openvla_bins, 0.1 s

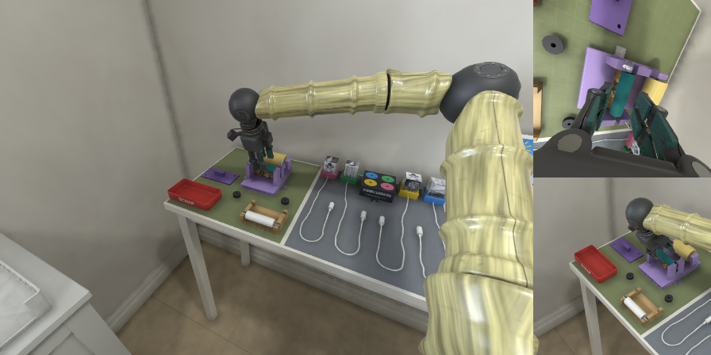R -13 -61 785, 18 54 82, 39 -81 44, 41. Base. Head -25 34. Camera 496, 0 -83 -56

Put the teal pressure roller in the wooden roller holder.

129 132 134 128 128 128 85 128 128 128 128 128
